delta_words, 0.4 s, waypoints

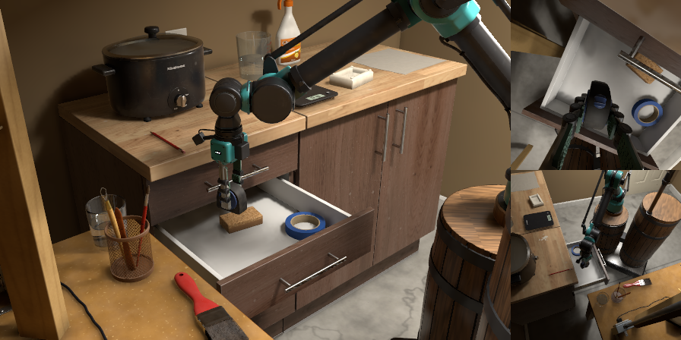R -69 654 1164, 0 100 0, 57 0 82, 31. Camera 1441, -1 45 89, 100 2 0

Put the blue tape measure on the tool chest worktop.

R right 2 up 142 away 16 cw 6 close 31
